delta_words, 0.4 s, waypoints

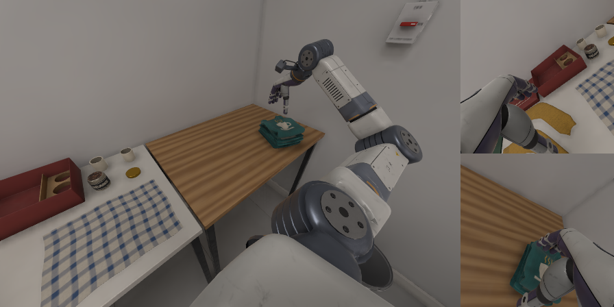R 202 263 629, 0 100 1, -33 -1 94, 94, tips 15 -8 124, 21 101 125, 4 101 125, -13 102 122, -28 100 104. L -506 262 -26, -16 97 20, 60 26 -75, 96, tips 15 8 124, 21 -102 125, 4 -102 125, -13 -103 122, -28 -102 104. Base. Head -52 40. Camera 529, 0 64 77, 100 0 0

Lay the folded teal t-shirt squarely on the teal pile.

R left 27 down 2 near 29 ccw 2 open 2t500495499i500504499m500505500r500505499l499504498 L open 1t500504499i500497499m500496500r500496500l500497498 B500500500
